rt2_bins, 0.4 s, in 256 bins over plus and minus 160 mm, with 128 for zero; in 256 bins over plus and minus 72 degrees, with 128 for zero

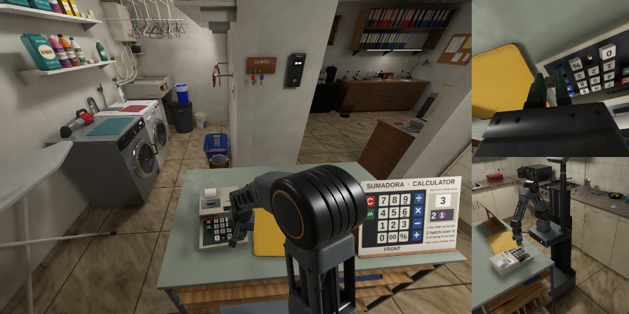R 396 105 81, -1 -1 -100, 20 98 -1, 18. Base. Camera 28 159 702, 82 -7 -57, -9 -100 0

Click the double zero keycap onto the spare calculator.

0 125 176 120 128 128 151 255 128 128 128
